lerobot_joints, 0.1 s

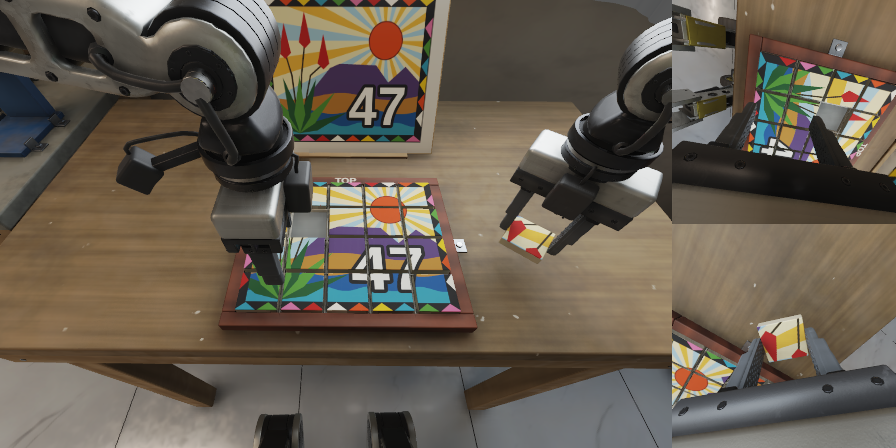R joints 99 69 -100 128 -89 87 -80, 341 -261 67, 0 -1 -100, -66 -75 0, 51. L joints 108 29 -101 126 -78 79 3, 304 62 97, 0 -1 -100, 100 -3 0, 66. Torso joints 381. Base. Head -1 53. Camera 114 -1 386, 61 -1 -80, -2 -100 0
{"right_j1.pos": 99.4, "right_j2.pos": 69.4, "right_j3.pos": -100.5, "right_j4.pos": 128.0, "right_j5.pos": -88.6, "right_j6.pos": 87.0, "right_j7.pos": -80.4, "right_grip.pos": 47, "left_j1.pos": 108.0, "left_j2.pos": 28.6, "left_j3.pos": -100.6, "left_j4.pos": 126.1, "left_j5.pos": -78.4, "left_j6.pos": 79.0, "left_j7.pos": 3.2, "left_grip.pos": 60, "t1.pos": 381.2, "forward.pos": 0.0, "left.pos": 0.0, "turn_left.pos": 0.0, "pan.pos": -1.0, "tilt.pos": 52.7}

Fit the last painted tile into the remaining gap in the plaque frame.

{"right_j1.pos": 98.8, "right_j2.pos": 65.7, "right_j3.pos": -99.9, "right_j4.pos": 127.6, "right_j5.pos": -88.2, "right_j6.pos": 86.2, "right_j7.pos": -67.8, "right_grip.pos": 42, "left_j1.pos": 108.5, "left_j2.pos": 38.8, "left_j3.pos": -102.3, "left_j4.pos": 129.2, "left_j5.pos": -79.3, "left_j6.pos": 80.5, "left_j7.pos": -3.8, "left_grip.pos": 60, "t1.pos": 381.7, "forward.pos": 0.0, "left.pos": 0.0, "turn_left.pos": 0.0, "pan.pos": -1.0, "tilt.pos": 52.7}
